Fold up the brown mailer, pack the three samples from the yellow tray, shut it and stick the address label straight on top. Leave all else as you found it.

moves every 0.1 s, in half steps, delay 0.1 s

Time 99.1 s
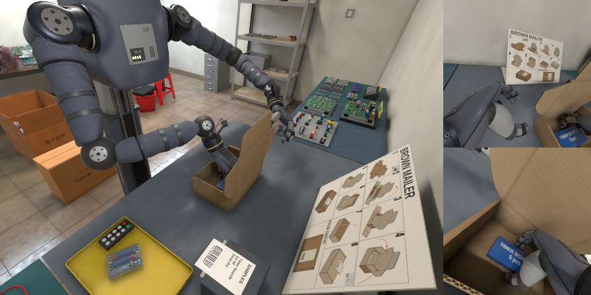C535 R513633388502600498584497446060t515510624i524585625m507585625r490542558l478541552e420590364 L557606423458564436416500555049t515485625i524421626m506421625r490460566l478461560e516558534

Rl500501504
Rr500500502l501499504
Rr500500502l501499504
Rr500500502
Rr500500502
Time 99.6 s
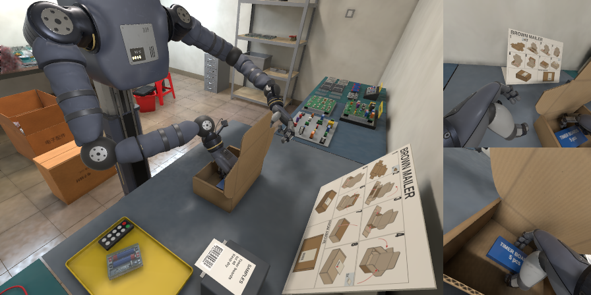C535 R513633388502600498584497446063t515508624i524585625m507586625r490541563l479539559e420590364 L557606423458564436416500555049t515485625i524421626m506421625r490460566l478461560e516558534

R500482500r500500502
R500452500r500500502
R499424497
R498406496e521480483
R485412483e510478471
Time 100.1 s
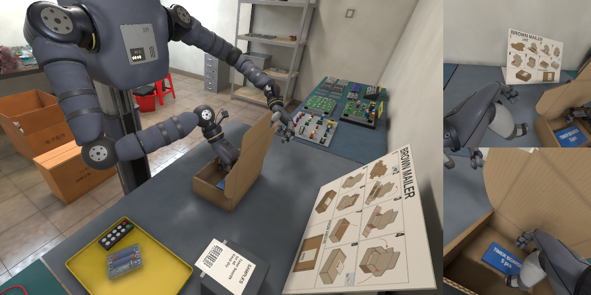C535 R513621388503600498584497446063t515508624i524585625m507586625r490541566l479539560e421589363 L557606423458564436416500555049t515485625i524421626m506421625r490460566l478461560e516558534

R464436457500500500500
R446464433
R436486422
R432498417
R432500417e412474444 L500500500
